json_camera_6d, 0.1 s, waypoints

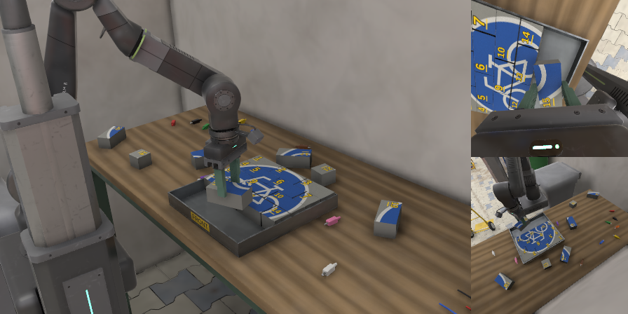R -16 68 1230, 7 90 43, -52 40 -75, 48. Camera 1555, -7 -90 -43
{"arm": {"position": [-0.016, 0.068, 1.230], "rotation": [0.851, 0.173, -0.496, -0.521, 0.400, -0.754], "gripper": 0.048}}

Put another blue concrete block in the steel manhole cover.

{"arm": {"position": [-0.047, 0.049, 1.275], "rotation": [0.759, 0.235, -0.607, -0.647, 0.368, -0.668], "gripper": 0.038}}
